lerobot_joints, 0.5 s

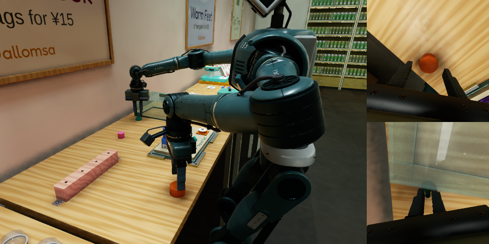R joints 82 16 -95 44 -90 79 -75, 618 -168 884, 0 1 -100, -97 -24 0, 16. L joints 104 94 -124 139 -107 78 -105, 260 341 902, 0 1 -100, 46 -89 -1, 67. Torso joints 416. Base. Camera 105 875 1283, 24 -90 -36, -97 -26 1
{"right_j1.pos": 82.0, "right_j2.pos": 15.9, "right_j3.pos": -95.1, "right_j4.pos": 44.4, "right_j5.pos": -89.6, "right_j6.pos": 79.0, "right_j7.pos": -75.2, "right_grip.pos": 15, "left_j1.pos": 104.2, "left_j2.pos": 94.0, "left_j3.pos": -124.4, "left_j4.pos": 139.1, "left_j5.pos": -106.7, "left_j6.pos": 78.3, "left_j7.pos": -105.3, "left_grip.pos": 61, "t1.pos": 416.4, "forward.pos": 0.0, "left.pos": 0.0, "turn_left.pos": 0.0}

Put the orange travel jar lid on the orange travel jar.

{"right_j1.pos": 83.8, "right_j2.pos": 17.5, "right_j3.pos": -94.9, "right_j4.pos": 48.3, "right_j5.pos": -89.4, "right_j6.pos": 80.6, "right_j7.pos": -73.0, "right_grip.pos": 7, "left_j1.pos": 104.2, "left_j2.pos": 94.1, "left_j3.pos": -124.4, "left_j4.pos": 139.2, "left_j5.pos": -106.7, "left_j6.pos": 78.4, "left_j7.pos": -105.3, "left_grip.pos": 61, "t1.pos": 416.4, "forward.pos": -0.1, "left.pos": 0.1, "turn_left.pos": 0.0}
